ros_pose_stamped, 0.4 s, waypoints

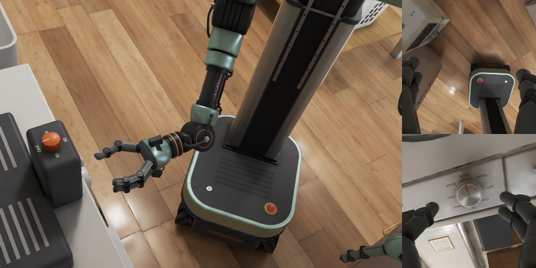R 487 -379 772, 71 -70 0, 69 69 23, 83, tips 0 -51 146, 12 49 147, -12 49 147. L 544 238 831, 0 0 -100, 0 -100 0, 126, tips 0 75 145, 12 -74 147, -12 -74 147. Camera 987 -205 1674, -60 0 -80, -25 95 18
right_pose: {position: {x: 0.4867, y: -0.3792, z: 0.7722}, orientation: {x: 0.342, y: 0.619, z: -0.193, w: 0.680}}
right_gripper: {position: 0.0827}
right_thumb: {thumb_x: 0.0000, thumb_y: -0.0507, thumb_z: 0.1457}
right_index: {index_x: 0.0115, index_y: 0.0492, index_z: 0.1465}
right_middle: {middle_x: -0.0115, middle_y: 0.0492, middle_z: 0.1465}
left_pose: {position: {x: 0.5443, y: 0.2376, z: 0.8310}, orientation: {x: -1.000, y: 0.000, z: 0.001, w: 0.001}}
left_gripper: {position: 0.1261}
left_thumb: {thumb_x: 0.0000, thumb_y: 0.0752, thumb_z: 0.1454}
left_index: {index_x: 0.0115, index_y: -0.0741, index_z: 0.1465}
left_middle: {middle_x: -0.0115, middle_y: -0.0741, middle_z: 0.1465}

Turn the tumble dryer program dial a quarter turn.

right_pose: {position: {x: 0.5132, y: -0.4054, z: 0.7742}, orientation: {x: 0.344, y: 0.618, z: -0.197, w: 0.679}}
right_gripper: {position: 0.0519}
right_thumb: {thumb_x: 0.0000, thumb_y: -0.0377, thumb_z: 0.1457}
right_index: {index_x: 0.0115, index_y: 0.0304, index_z: 0.1466}
right_middle: {middle_x: -0.0115, middle_y: 0.0304, middle_z: 0.1466}
left_pose: {position: {x: 0.5442, y: 0.2376, z: 0.8309}, orientation: {x: -1.000, y: 0.000, z: 0.000, w: 0.000}}
